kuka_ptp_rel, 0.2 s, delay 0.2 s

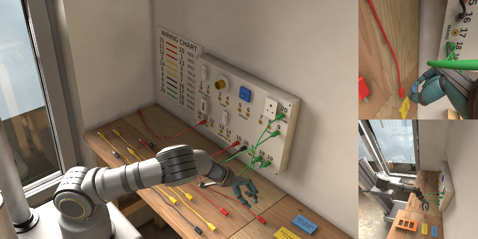R joints 47 63 50 105 44 -62 -116, 559 -156 54, 2 -72 -69, 100 3 0, 10, tips 13 24 104, 13 55 106, 6 37 62. Torso joints 573. Base. Camera -183 -690 993, 52 64 -57, 77 -63 0

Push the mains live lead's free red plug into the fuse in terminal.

PTP_REL {A1 -0.22, A2 2.17, A3 -2.04, A4 -2.17, A5 -2.33, A6 1.46, A7 1.07}
